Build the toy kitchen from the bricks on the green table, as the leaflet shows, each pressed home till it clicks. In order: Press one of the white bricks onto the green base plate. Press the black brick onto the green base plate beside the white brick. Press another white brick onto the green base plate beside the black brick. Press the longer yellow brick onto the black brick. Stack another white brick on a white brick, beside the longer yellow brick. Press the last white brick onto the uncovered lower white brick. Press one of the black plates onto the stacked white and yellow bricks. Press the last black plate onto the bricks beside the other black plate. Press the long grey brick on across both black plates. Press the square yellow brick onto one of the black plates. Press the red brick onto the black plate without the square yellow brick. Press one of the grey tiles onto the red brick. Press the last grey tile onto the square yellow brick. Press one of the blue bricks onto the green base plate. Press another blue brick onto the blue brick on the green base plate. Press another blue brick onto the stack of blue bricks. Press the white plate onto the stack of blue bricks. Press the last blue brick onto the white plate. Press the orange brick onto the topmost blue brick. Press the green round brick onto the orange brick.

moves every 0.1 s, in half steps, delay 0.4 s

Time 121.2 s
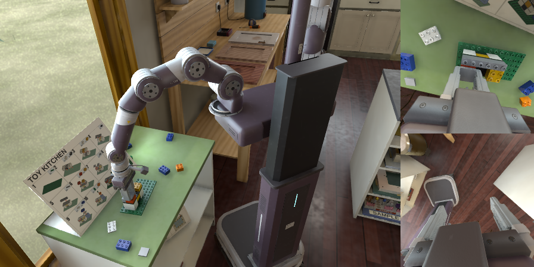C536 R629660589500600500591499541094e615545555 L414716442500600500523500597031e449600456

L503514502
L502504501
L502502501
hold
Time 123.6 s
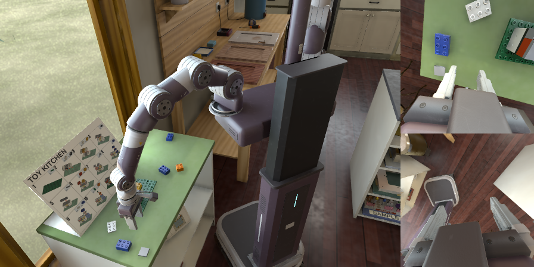C536 R629660589500600500591500541094e615545555 L428720407500600500522499597046e460608433

hold
L500500500
hold
hold
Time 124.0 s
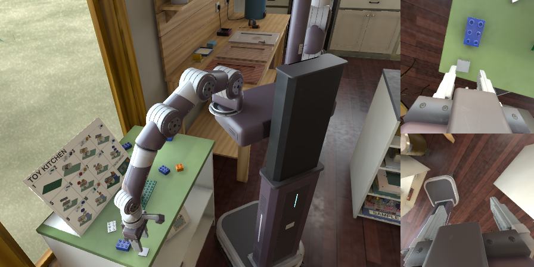C536 R629660589500600500591500541094e615545555 L433725392500600500522500598046e465617427

L500510500
L500524500
L499530502
L499530502
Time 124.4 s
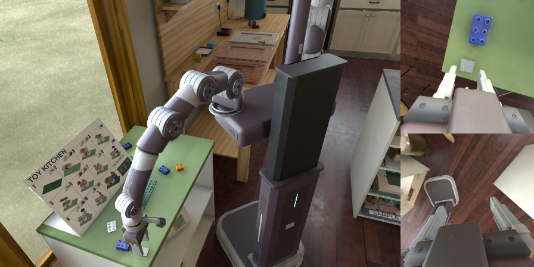C536 R629660589500600500591499541094e615545555 L433725391500600500522500598046e465617427

L500524503
L502516501
L500508500
hold
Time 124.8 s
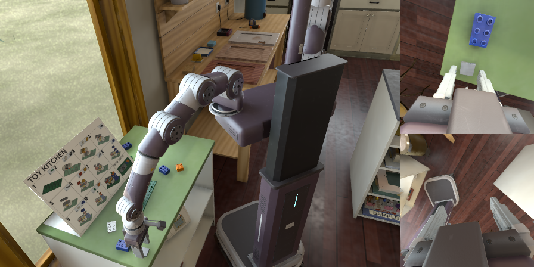C536 R629660589500600500591499541094e615545555 L433731391500600500522500598046e465624427

hold
L502500501500500500460
L502500501500500500460
L502498504500500500464
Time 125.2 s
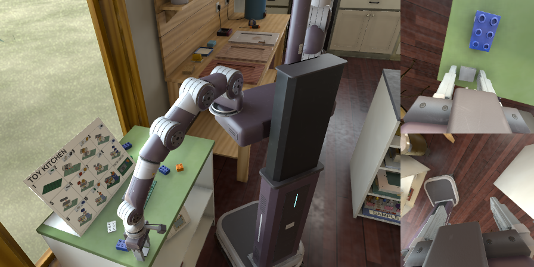C536 R629660589500600500591499541094e615545555 L433734391500600500522500598046e465627427

hold
hold
L501490506
L499480512
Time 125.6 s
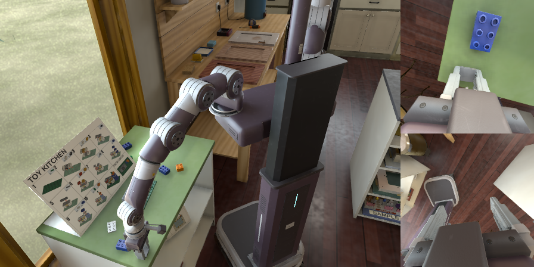C536 R629660589500600500591499541094e615545555 L433734391500600500522500598031e465627427

L494470535
L491464563
L487458582
L484454595
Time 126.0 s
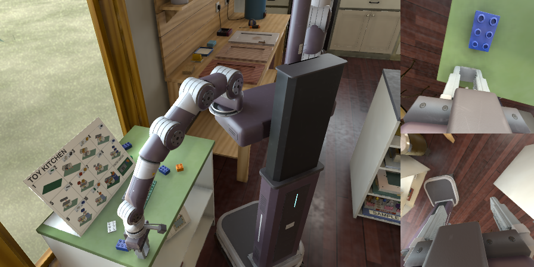C536 R629660589500600501591499541094e615545555 L433733392500600500522500598031e464624427

L483454600
L483456600
L482460601
L479464602
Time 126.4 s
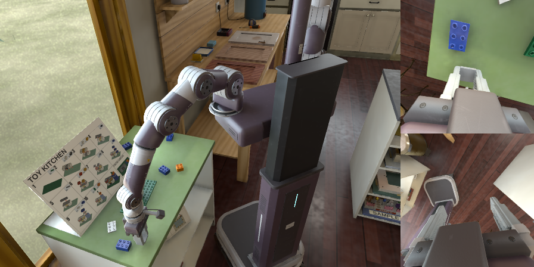C536 R629660589500600501591499541094e615545555 L430725406500600499522501598031e460609435

L477470602
L473476604
L472482599
L472488589
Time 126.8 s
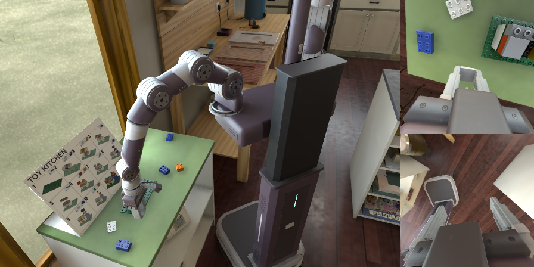C536 R629660589500600500591499541094e615545555 L426716428500600499522501598031e455597448

L479492569
L487494545
L493496522
hold
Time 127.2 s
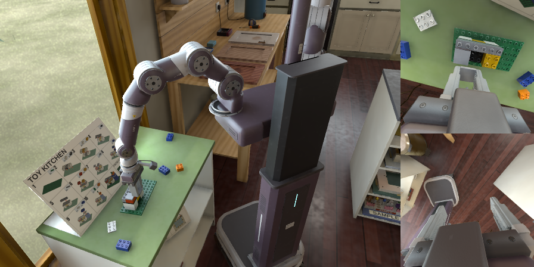C536 R629660589500600500591499541094e615545555 L420712449500600499522501598031e451592462

hold
hold
hold
hold
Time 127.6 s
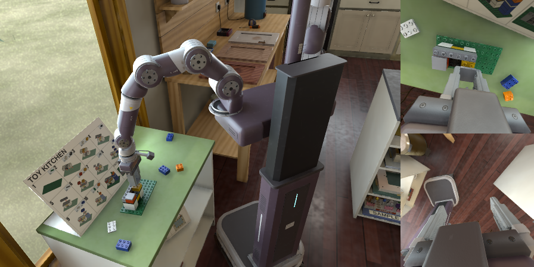C536 R629660589500600500591499541094e615545555 L418711458500600500522500598031e450592466

hold
L500508500500502500500
L497516500
L497516500
L500512500
L503512500
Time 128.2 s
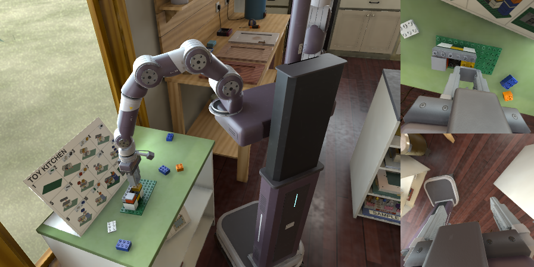C536 R629660589500600500591499541094e615545555 L418711458500600500522500597031e449593466

L503512500
L504520501
L504526501
L506524502
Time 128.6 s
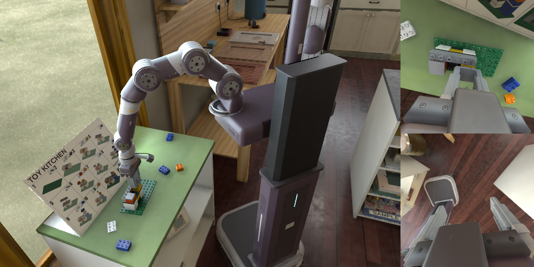C536 R629660589500600500591499541094e615545555 L417715458500600500523500597031e448596466

hold
L504514501
L502504501500500500500
L502502501
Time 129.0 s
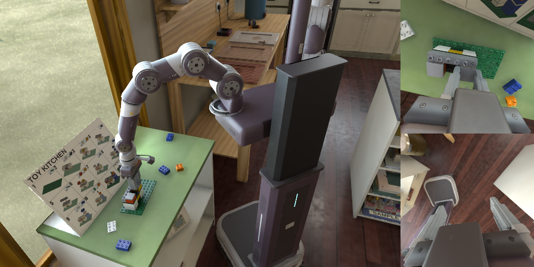C536 R630660590500600500591500541094e615545555 L417717458500600500523500597031e448598466

hold
hold
L502500501500500500510
hold
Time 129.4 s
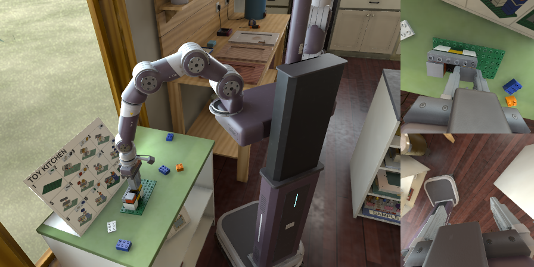C536 R629660589500600500591500541094e615545555 L417717458500600500523500597031e448597466

hold
hold
L503494500
L503484500
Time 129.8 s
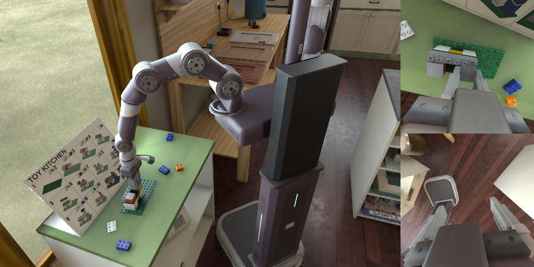C536 R629660589500600500591499541094e615545555 L417717458500600500523500597041e448597466

L504478505500502500500
L511482516500506500500
L523488532500510500500
L539492551500518500500
L548504566501526498505
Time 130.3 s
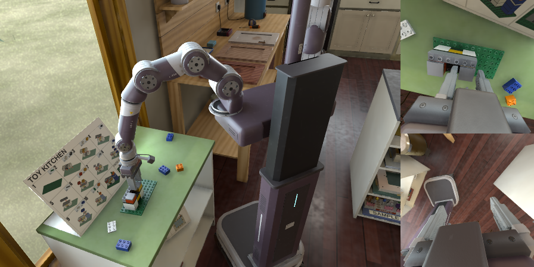C536 R629660589500600500591499541094e615545555 L418715458500600500523500597041e449594466

Re502500501 L554522572501530498500e510506547
L552534574500532500500
L548536573500532500500
L546534572501530498500
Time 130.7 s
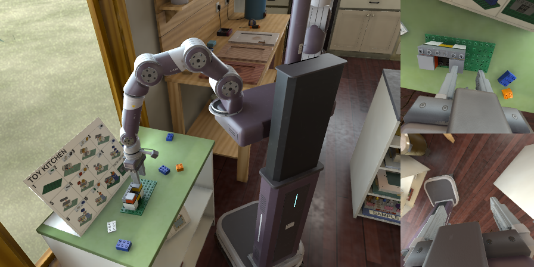C536 R629660589500600500591499541094e615545555 L423713465500600500531501595041e450591470

L543532569503526500500
Re502500501 L536526556502518501500e514522545
Re503500502 L525516541500512500500e521518533
L512508524e515510521
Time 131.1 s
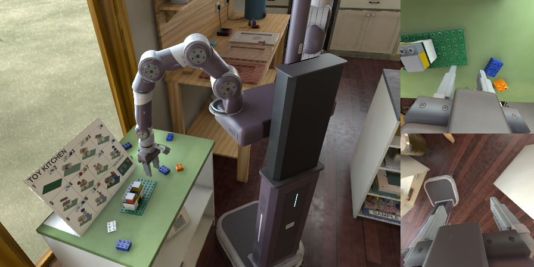C536 R629660589500600500591499541094e615545555 L435720483500600499555501583046e451595485

Le504504508
L502500501
hold
hold
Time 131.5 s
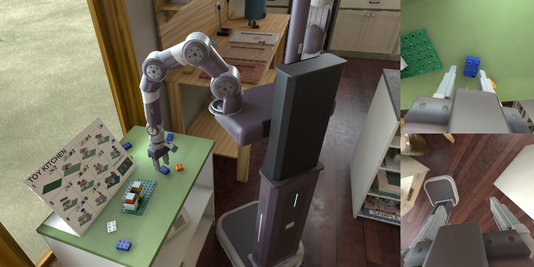C536 R629660590500600500591499541094e615544555 L442725494500600500566500576046e454599492

Re502500501 L503512500e506514499
Re503500502 L503522500502502501500e508526499
Re503500502 L500522500e506524499
L501518498
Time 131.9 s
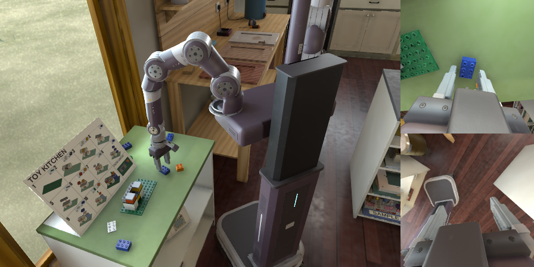C536 R629660589500600500591499541094e615544555 L442725495500600500565500576046e454599493

L501516498
L500512500
L500508500
hold
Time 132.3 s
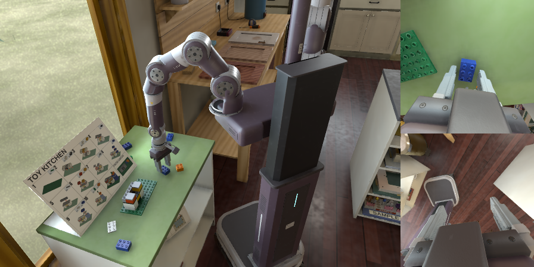C536 R629660589500600500591500541094e615544555 L442730495500600500566500575046e455604492

L501500498
L503500500500500500460
L503500500500500500460
L501498498500500500466
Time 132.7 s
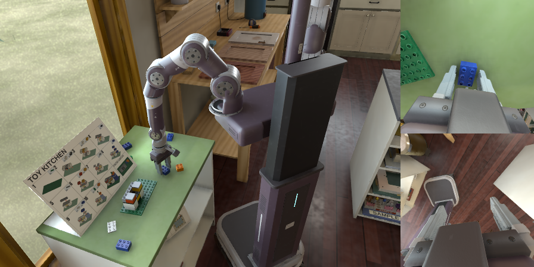C536 R629660589500600500591500541094e615544555 L442732495500600500566500575046e455606492

hold
hold
L498492499500502500500
L494486495500506500500
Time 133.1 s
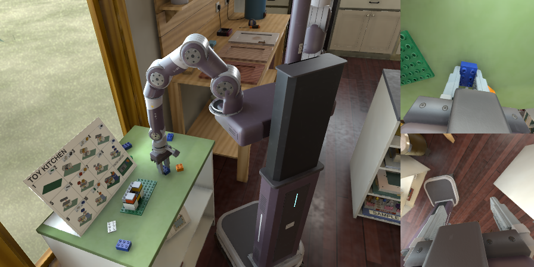C536 R629660589500600500591500541094e615544555 L442733495500600500566500575030e455606492

L484482485500518500500
L476484475500528500500
L471486471500534500500
L470488473500536500500
L472490474500536500500
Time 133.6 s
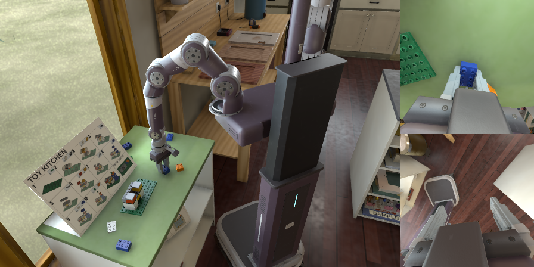C536 R629660590500600500591500541094e615544555 L442731494500600500568500574030e455605492

L476492475500536500500
L476494475499536502500
L473496475499536502500
L475498477500536500500
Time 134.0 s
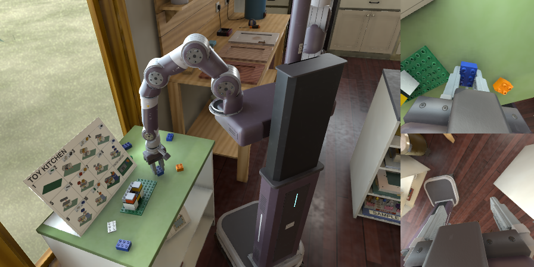C536 R629660589500600500591500541094e615544555 L435728489500600500584500555030e454603487

L476498475500536500500
L475498474500536500500
L472500474500536500500
L472500474499536502500
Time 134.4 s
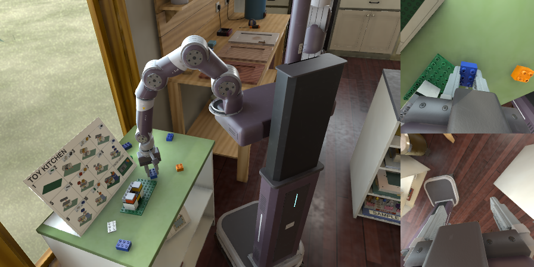C536 R629660589500600500591500541094e615544555 L429727483500600500597500526030e452604482

L470500473499534502500
L473502475502530501500
L478502479502524501500
L487502488499514502500
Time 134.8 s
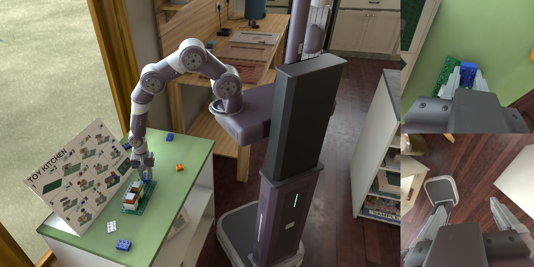C536 R629660589500600500591500541094e615544555 L423727477501600500600499498030e450606478

hold
hold
hold
hold
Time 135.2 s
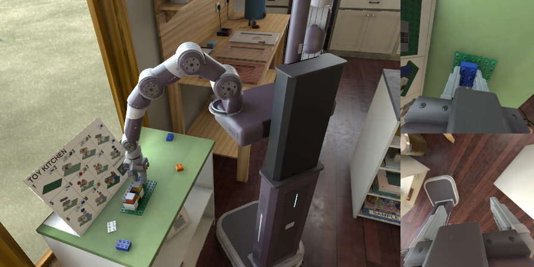C536 R629660589500600500591500541094e615544555 L417728472500600501597500477030e448608476

hold
hold
L503502500
L504506501
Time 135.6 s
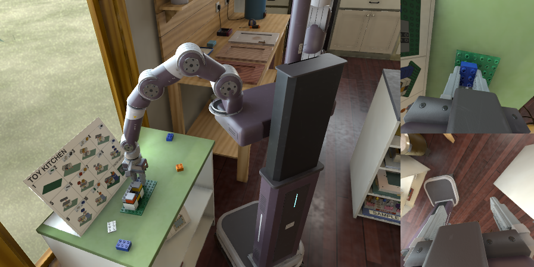C536 R629660589500600500591499541094e615544555 L417728472500600500597500477030e449609476

L504510501
L503512500
L503520500
L506526499
L506524499
hold
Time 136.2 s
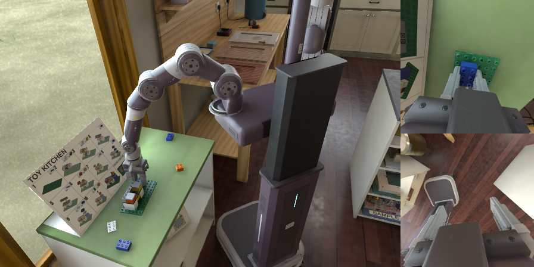C536 R629660589500600500591499541094e615544555 L417730472500600500597500477030e448610476

L504514501
L503504500
L503502500
hold
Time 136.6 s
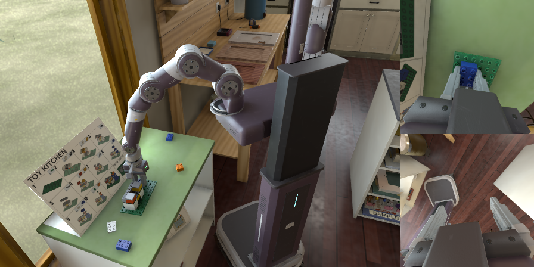C536 R630660590500600500591500541094e615544555 L417731472500600500597500477030e448612476

hold
L502502501500500500511
hold
hold
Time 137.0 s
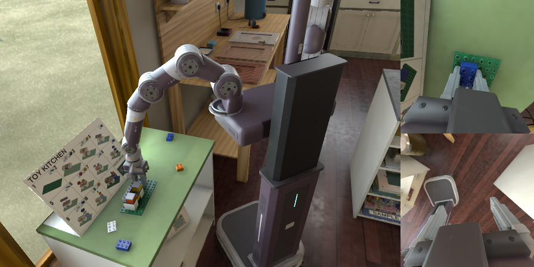C536 R629660589500600500591499541094e615544555 L417731472500600500597500477030e448611476

hold
L501494498
L501476498
L501456498500498500500
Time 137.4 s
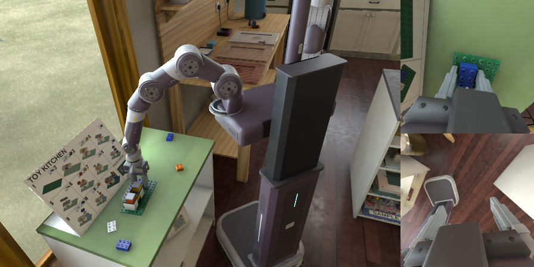C536 R629660589500600500591499541094e615544555 L418732472500600500597500477041e448611476

L500438493500486500500
L499428482500474500500
L493436465501466498500
L488450449501464498505
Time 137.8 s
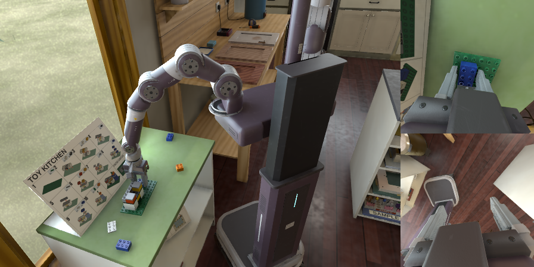C536 R629660589500600500591499541094e615544555 L417728472500600500597500477041e449607476

L491470438500464497500
L492484434498464499500
L496492435500464500500
L499496437500464500500
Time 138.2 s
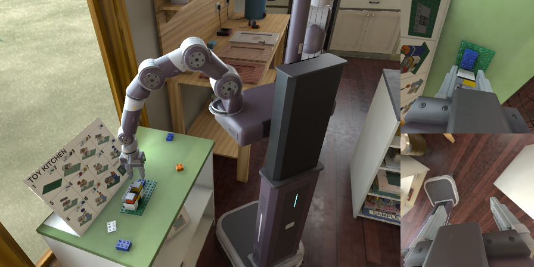C536 R629660590500600500591499541094e615544555 L416715468499600500600501494041e451597473

L502500440500464500500
L506502442498464499500
L505504439497464500500
L507506440499464502500
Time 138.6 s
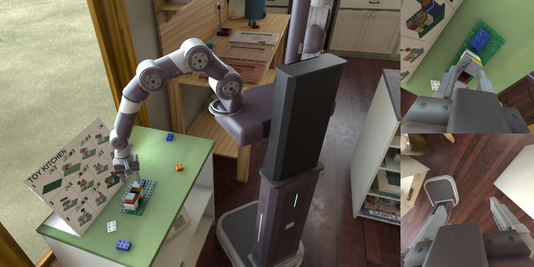C536 R629660589500600500591499541094e615544555 L414711454500600501598500522046e452596465

L506508442500464500500
L506508442498464499500
L504510441498464499500
L503514442500464500500
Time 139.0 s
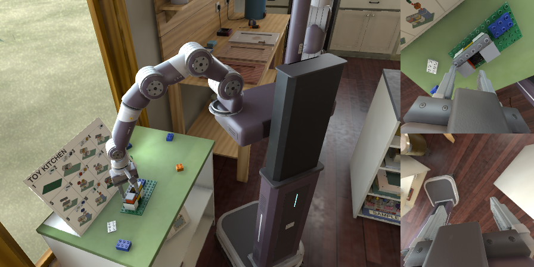C536 R629660589500600500591500541094e615544555 L415712439500600500586500551046e453599455

L501514441499464502500
L499516437497464500500
L498518439497464500500
L496520438499464502500
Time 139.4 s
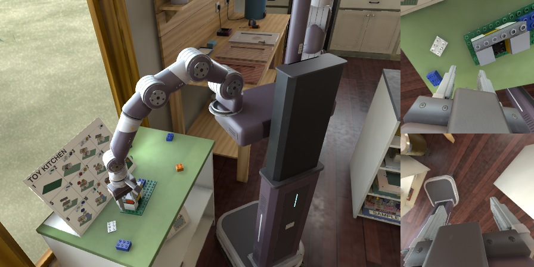C536 R629660589500600500591500541094e615544555 L416715426501600501569499573046e454605447

L493524432499466502500
L493526432500466500500
L495522446500474500500
L496518462497482500500
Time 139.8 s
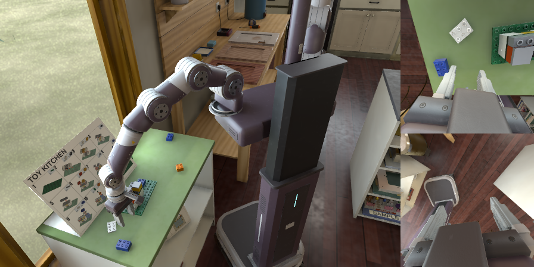C536 R629660589500600500591500541094e615544555 L415718414500600500549500587046e455611442

L497510480
L498502496499498502500
hold
hold
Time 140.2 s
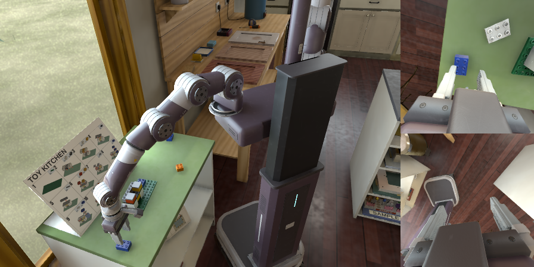C536 R629660589500600500591500541094e615544555 L414724400500600501526499596046e457625435

hold
hold
Re502500501 L500510503500502500500e495502496
Re503500502 L500522503498504499500e494514498
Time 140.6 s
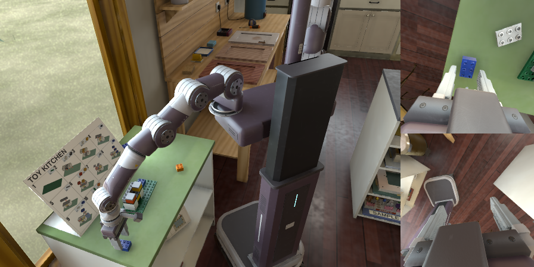C536 R629660589500600500591499541094e615544555 L413725397500600500522500598046e457629434

L500524500
L500520500
L502516501
L502512501
Re502500501 L502508501e500506497
